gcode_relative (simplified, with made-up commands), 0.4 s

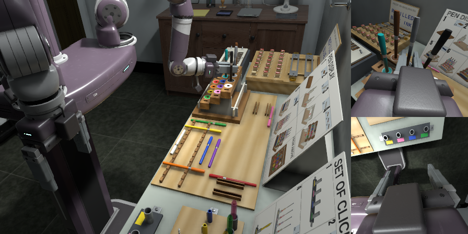R 251 -341 1095, 0 0 -100, 0 -100 0, 94. L 422 401 970, 86 48 -18, 48 -87 1, 19. Base. Camera 612 -634 1459, -33 76 -56, 93 35 -8

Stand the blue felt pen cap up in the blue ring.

T2 G91 G1 X-31.0 Y-17.0 Z6.6
